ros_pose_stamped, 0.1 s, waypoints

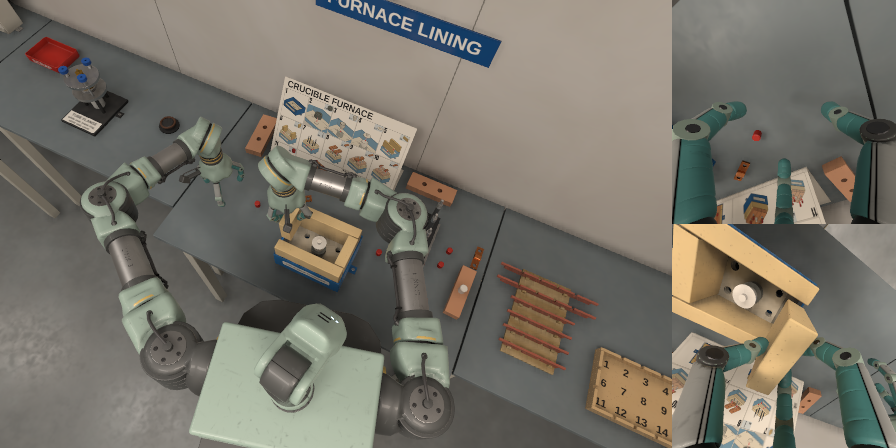R 472 126 978, 9 -2 -100, 24 97 0, 34, tips 0 -28 146, 20 13 146, -20 12 145. L 564 358 881, 1 0 -100, 25 97 0, 94, tips 0 55 147, 48 -28 147, -48 -27 147. Base. Camera -28 -37 1953, 45 3 -89, 19 -98 6
right_pose: {position: {x: 0.4724, y: 0.1263, z: 0.9782}, orientation: {x: 0.121, y: 0.992, z: -0.004, w: 0.047}}
right_gripper: {position: 0.0339}
right_thumb: {thumb_x: 0.0000, thumb_y: -0.0279, thumb_z: 0.1463}
right_index: {index_x: 0.0199, index_y: 0.0126, index_z: 0.1461}
right_middle: {middle_x: -0.0200, middle_y: 0.0122, middle_z: 0.1451}
left_pose: {position: {x: 0.5641, y: 0.3579, z: 0.8807}, orientation: {x: 0.126, y: 0.992, z: 0.000, w: 0.003}}
left_gripper: {position: 0.0944}
left_thumb: {thumb_x: 0.0000, thumb_y: 0.0550, thumb_z: 0.1470}
left_index: {index_x: 0.0478, index_y: -0.0278, index_z: 0.1467}
left_middle: {middle_x: -0.0480, middle_y: -0.0273, middle_z: 0.1468}
base: {forward: 0.0000, left: 0.0000, turn_left: 0.000}

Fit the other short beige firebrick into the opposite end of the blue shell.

right_pose: {position: {x: 0.4686, y: 0.1273, z: 0.9651}, orientation: {x: 0.121, y: 0.991, z: -0.005, w: 0.052}}
right_gripper: {position: 0.0196}
right_thumb: {thumb_x: 0.0000, thumb_y: -0.0093, thumb_z: 0.1382}
right_index: {index_x: 0.0122, index_y: -0.0004, index_z: 0.1407}
right_middle: {middle_x: -0.0129, middle_y: 0.0011, middle_z: 0.1406}
left_pose: {position: {x: 0.5640, y: 0.3581, z: 0.8806}, orientation: {x: 0.126, y: 0.992, z: 0.000, w: 0.003}}
left_gripper: {position: 0.0946}
left_thumb: {thumb_x: 0.0000, thumb_y: 0.0548, thumb_z: 0.1469}
left_index: {index_x: 0.0483, index_y: -0.0280, index_z: 0.1464}
left_middle: {middle_x: -0.0484, middle_y: -0.0274, middle_z: 0.1468}
base: {forward: -0.0005, left: 0.0003, turn_left: 0.000}
